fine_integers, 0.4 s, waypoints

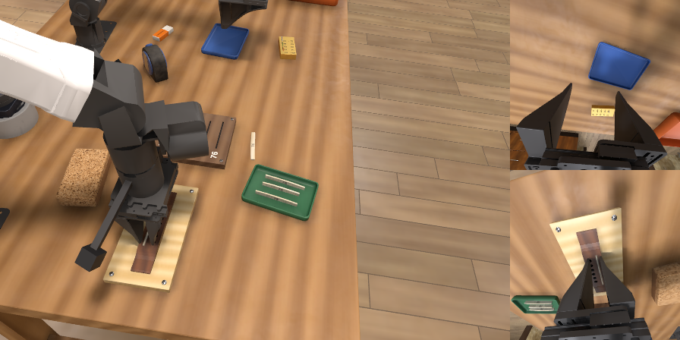R 338 -248 33, 2 5 -100, -100 7 -2, 18. L 400 293 111, 2 2 -100, 4 100 2, 75. Camera 488 -528 563, 1 64 -77, 100 7 7
33752,-24832,3347,-21142,22572,328,1772,39956,29281,11131,668,31165,346,7500

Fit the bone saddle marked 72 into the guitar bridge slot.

33044,-25052,6209,-21142,22572,328,3975,39953,29265,11129,674,31165,345,7500
